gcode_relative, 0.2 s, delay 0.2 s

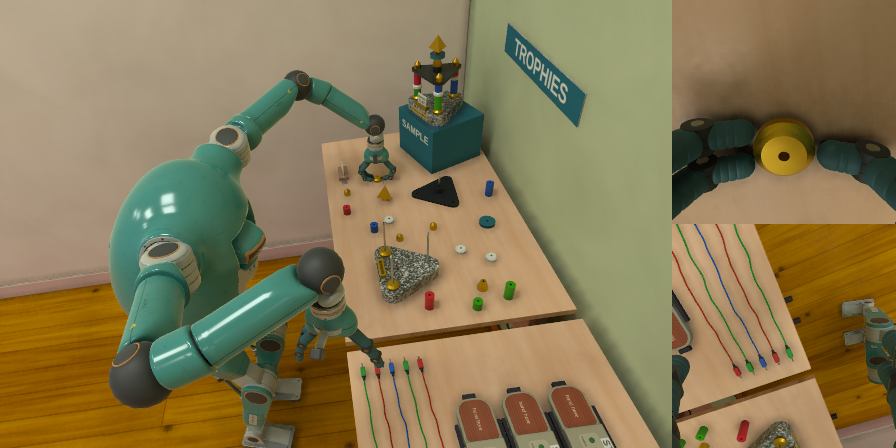R 432 -383 307, 0 1 -100, -99 14 0, 126, tips 0 -75 146, 12 74 147, -12 74 147. L 457 561 -1, -1 0 -100, 100 -5 -1, 37, tips 0 29 129, 12 -25 130, -12 -25 130. Base. Camera 560 -848 1056, -15 73 -66, 99 10 -11

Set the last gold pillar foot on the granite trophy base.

T2 G91 G1 X0.0 Y0.0 Z0.0 A0.0 B0.0 C0.0 S15.8
T2 M100 (thumb) 0.0 -4.0 -2.5
T2 M100 (index) 0.0 2.7 -1.9
T2 M100 (middle) 0.0 2.8 -2.0
